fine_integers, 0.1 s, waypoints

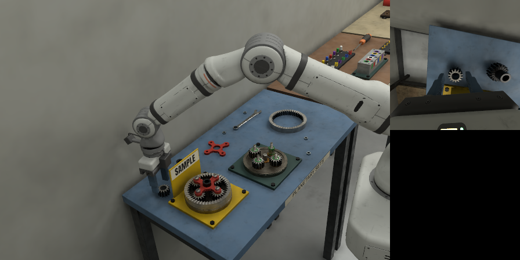R 717 154 44, 0 0 -100, 1 -100 0, 51. Base. Camera 143 881 814, 42 -73 -54, -89 -44 -11
71656,15384,4410,31409,222,-68,5107,0,0,0

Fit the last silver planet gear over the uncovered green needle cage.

70987,15279,2673,31406,-33,-132,5107,35,0,-11
